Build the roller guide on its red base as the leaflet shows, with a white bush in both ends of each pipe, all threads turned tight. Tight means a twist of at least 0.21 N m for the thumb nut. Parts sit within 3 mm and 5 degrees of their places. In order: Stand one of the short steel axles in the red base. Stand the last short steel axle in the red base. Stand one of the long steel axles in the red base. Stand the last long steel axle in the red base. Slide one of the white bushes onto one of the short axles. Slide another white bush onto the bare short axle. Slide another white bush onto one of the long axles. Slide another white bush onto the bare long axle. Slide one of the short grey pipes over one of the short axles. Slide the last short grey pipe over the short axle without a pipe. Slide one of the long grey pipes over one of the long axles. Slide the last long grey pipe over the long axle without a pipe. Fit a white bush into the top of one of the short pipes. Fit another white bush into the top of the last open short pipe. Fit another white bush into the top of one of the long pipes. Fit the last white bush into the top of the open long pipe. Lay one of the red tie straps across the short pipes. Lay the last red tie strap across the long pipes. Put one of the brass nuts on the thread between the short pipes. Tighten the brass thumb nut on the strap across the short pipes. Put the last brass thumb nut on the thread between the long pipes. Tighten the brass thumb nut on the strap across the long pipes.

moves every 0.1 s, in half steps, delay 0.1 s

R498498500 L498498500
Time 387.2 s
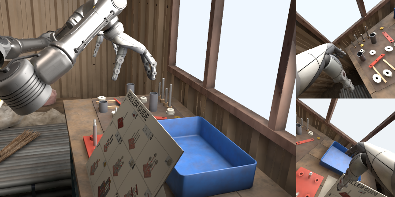C519 R489567493500600500597500526104t509490633i525612635m507613635r489613631e428555418 L448582646500600500403500474104t509510633i525388635m506387635r489387631e362575687

R498494500 L498494500
R498486500e504490503 L498486500e502490498
R496474501e504476503 L498474500e502476498
R496462501e502464502 L496462499e502464498
R496454499e503460505 L496454499e504460499
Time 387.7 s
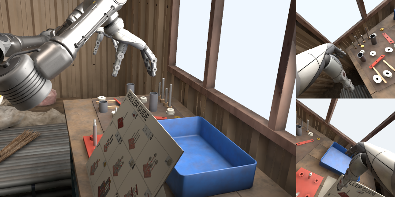C519 R489563493500600500597500526104t509490633i525612635m507613635r489613631e428552419 L448578646500600500403500474104t509510633i525388635m506387635r489387631e362572687

R498448500e505460507 L498448500e507458497
R498456500e505466505 L498456500e507464497
R498462500e506466503 L498462502e502466498
R498456500e504460503 L498458500e502460498
R498454500e504458503 L498454500e502458498
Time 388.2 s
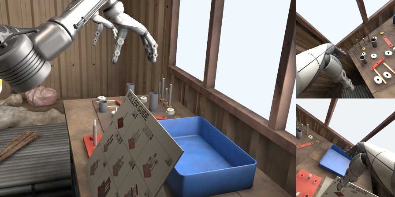C519 R489551493500600500597500526104t509490633i525612635m507613635r489613631e428542419 L448566646500600500403500474104t509510633i525388635m506387635r489387631e362561687

R496454499e504456503 L496452499e504458499
R496454499e504458503 L496454499e502458498
R498452500e504456503 L498454500e502458498
R498454500e504456503 L498454500e504458499
R498454500e504456503 L498452500e504456499
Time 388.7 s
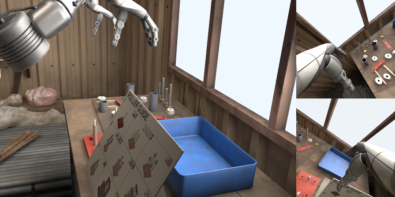C519 R489537493500600500597500526104t509490633i525612635m507613635r489613631e428527419 L448552646500600500403500474104t509510633i525388635m506387635r489387631e362546687

R496454499e504458503 L498454500e502456498
R496454499e504458503 L498454502e502458498
R498458502e504460503 L496460501e502460498
R498468502e502464500 L496470499e500466500
R498482500e502480500 L498482500e504480499
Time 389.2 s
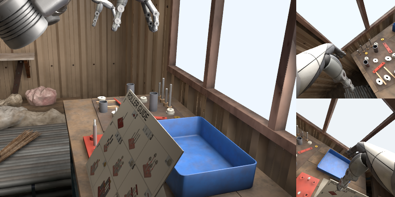C519 R489527493500600500597500526104t509490633i525612635m507613635r489613631e428517419 L448542646500600500403500474104t509510633i525388635m506387635r489387631e362537687

L498492500
R498498500
hold
hold
hold
B500499497
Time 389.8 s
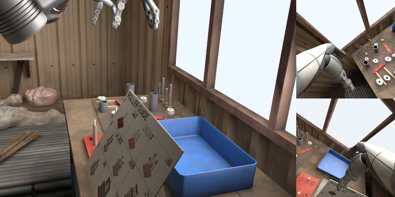C519 R489526493500600500597500526104t509490633i525612635m507613635r489613631e428514418 L448541646500600500403500474104t509510633i525388635m506387635r489387631e362534687

B501496486
B501492468
B502489452
B502486442
B502485439
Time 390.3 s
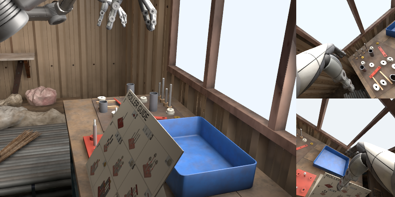C519 R486525477500600499598500517104t509490633i525612635m507613635r489613631e419514407 L458541633500600499402500482104t509510633i525388635m506387635r489387631e376534680

B502486443
B502489454
B501493469
hold
hold
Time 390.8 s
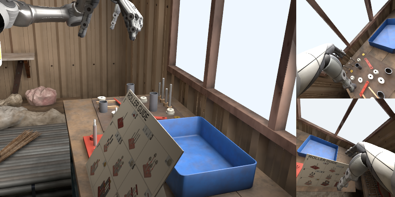C519 R474526438500600501600500498104t509490633i525612635m507613635r489613631e395514385 L477540597500600501400500502104t509510633i525388635m506387635r489387631e405534661

hold
hold
hold
hold
hold
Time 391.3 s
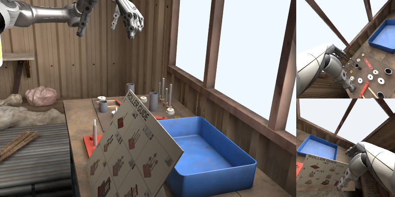C519 R475526440500600500600500499104t509490633i525612635m507613635r489613631e395514385 L477541598500600500400500501104t509510633i525388635m506387635r489387631e405534661

hold
hold
Li499500500m500502500
Li497500500m499521498r499511501
Li494500500m498547484r499545493
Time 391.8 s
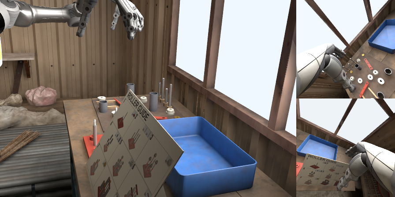C519 R475525440500600500600500499104t509490633i525612635m507613635r489613631e395514385 L477540598500600500400500501104t509510633i525388635m506388635r489387631e405534661

Li493500500m500558458r500563468
Lm501542454r501554444
Li497500500m502518467r502525450
hold
Lm500501493
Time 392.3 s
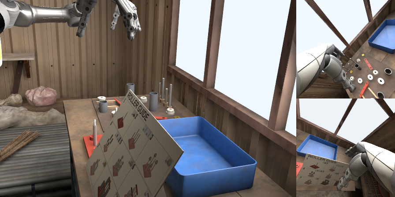C519 R475526440500600500600500499104t509490633i525612635m507613635r489613631e395514385 L477540598500600500400500501073t509510633i517389635m506452588r489457580e405534661

Lt500498501i500503501m500500495r500500497
R496498494 L502498502t501494501i500507501
R493498487500504500500 L511496507t501491501i500510501
R492498475500506500500 L525506512t502490500i500510500
R489498463500508500500 L540528519500502500500t501493500i500510500
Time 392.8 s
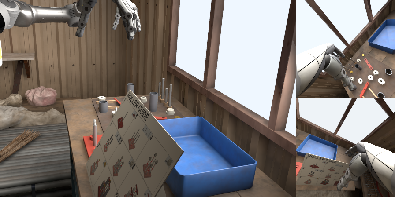C519 R474525439500600500600500498104t509490633i525612635m507613635r489613631e394514384 L478540599500600500400500501065t509506634i516396636m506453580r489457571e405534661

R489500463500508500500 L552550526i500510500
R490498473500506500500 L561564531500502498500t501498499i500511500
R493498485 L565572533500502498500t501494500i500511500
L565576533t502491500i500511500
R498498500 L565576531500502498500t502490500i500511500
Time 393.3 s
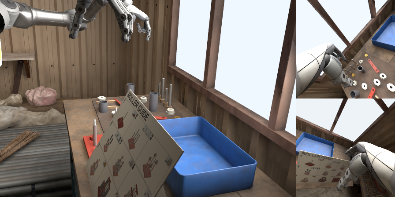C519 R472526431500600500600500492104t509490633i525612635m507613635r489613631e388513381 L493554605499600500400499503047t511496634i516412636m507453580r489457571e406541659

L561578531t502490500i500511500
L561578529t502490500
L561580529502502496500t502491500i500506500
L559582529t502492500i500505500
L555582528500502498500t502491500
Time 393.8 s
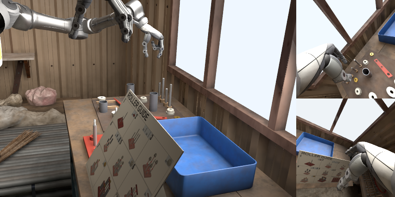C519 R472526430500600500600500492104t509490633i525612635m507613635r489613631e388513381 L511575613499600500400499505025t513481634i517426636m507453580r489457571e410551654

L552584526t501494500i500502499
L548588524t500490498i501512497m500500499r500499499
L542588519t500500501i499500500m500499500r500499500
L533584515502502498500t500498501
L521570510t500493499i500504499m500500499r501500500
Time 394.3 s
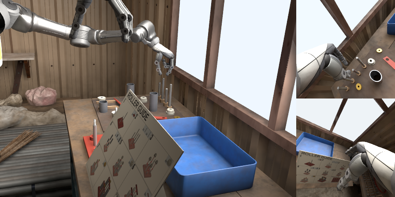C519 R473526431500600500600500492104t509490633i525612635m507613635r489613631e388513381 L525599620499600499400499506009t515469633i517436634m507453580r489456571e415560645

L508550505t501498499i500498500m500501500
L500528502r500501500
L498510502t499503501m500500501
hold
hold
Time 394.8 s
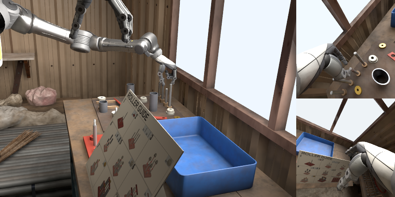C519 R472525431500600500600500492104t509490633i525612635m507613635r489613631e388513381 L528611621499600500400499507011t515469634i517431635m507453580r489457571e416564641

hold
hold
L496498500
R494496501 L494496501
hold
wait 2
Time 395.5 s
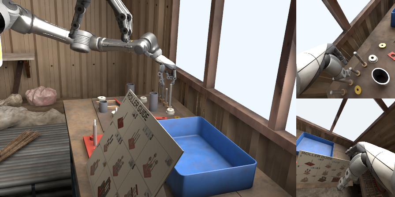C519 R472525430500600500600500492104t509490633i525612635m507613635r489613631e388513381 L528611621500600500400500507011t515469634i517430635m507453581r489457571e416564641

L498500500
L500514498
L500528498500500498500t501497500i500500501
L498538498t501494500i500503500e503514488
L498538498t501494500i500505500e503512488
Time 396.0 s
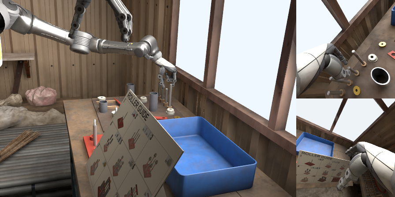C519 R472525430500600500600500492104t509490633i525612635m507613635r489613631e388513381 L528616621500600500400500507009t516466634i517431636m507453580r489457571e416567640

L498522500t501495500i500506500
L496508502t501495500i501505500
Lt501495500i501505500
Lt500499499i500502499
L498498500t501494498i501507498m500500498r500499499
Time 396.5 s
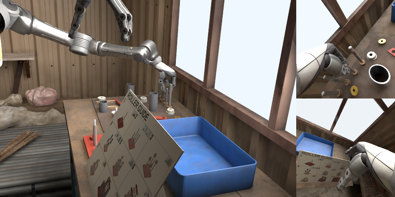C519 R472525430500600500600500492104t509490633i525612635m507613635r489613631e388513381 L528620621500600500400500507001t517461635i517436636m507453580r489457571e415568639

Lt501489496i502512496m500500496r500500497
L498496500t501485495i502514495r500500497
L498484500t501486495m500500497r500500497
L496470500t501485495i502514495m500500497r500500497
L496450500t501486495m500500497r500500497
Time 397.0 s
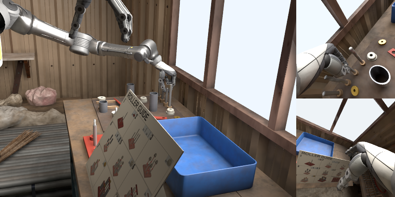C519 R472525430500600500600500492104t509490633i525612635m507613635r489613631e388513381 L528618621500600500400500507000t517461634i517438635m507453576r489457567e415567639

L496432496t501486495m500500497r500499497
L487424487t501486495m500500497r500499497
L476426474500502500500t501486495m500500497r500499497
L460434453500504502500t501486495m500500497r500499497
L448444436500506502500t501486495m500500497
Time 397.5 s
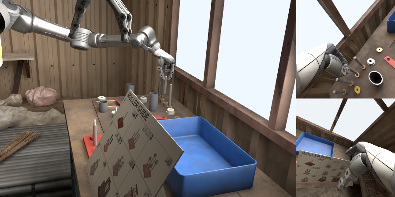C519 R472525430500600500600500492104t509490633i525612635m507613635r489613631e388513381 L525600617501600500400501508000t517461634i517438635m507452572r489455563e415562644

L439460423498506500500t501486495m500500497r500499498
L435472417498506500500t501486495m500499498r500498499e491506507
L434480413500508502500t501486495m500499498e496506500
L436488411500508502500t501486495e501510492
L438494409498508502500t501486495
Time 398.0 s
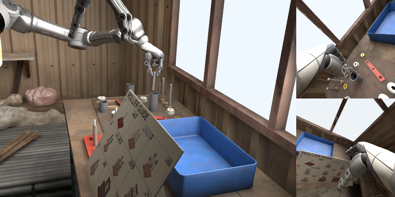C519 R472525430500600500600500492104t509490633i525612635m507613635r489613631e388513381 L509592595501600501401501514000t517461634i517438635m507451568r489453560e411562647

L438496407498508502500t501486495
L438498407500508502500t501486495
L440498405500508502500t501486495
L444498404498506502500t501486495
L446500404498506502500t501486495
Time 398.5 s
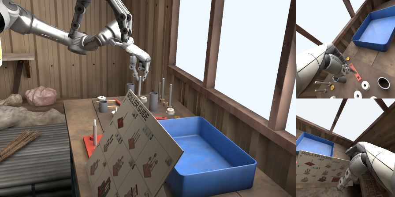C519 R472525430500600500600500492104t509490633i525612635m507613635r489613631e388513381 L493591570501600500402501520000t517460634i517438635m507451568r489453560e413567642

L446502404500508500500t501486495
L448502406500508500500t501486495
L450504406498508502500t501486496e529516443
L452506404498508502500t501486496e529514439
L452508404500508500500t501486495e526516432
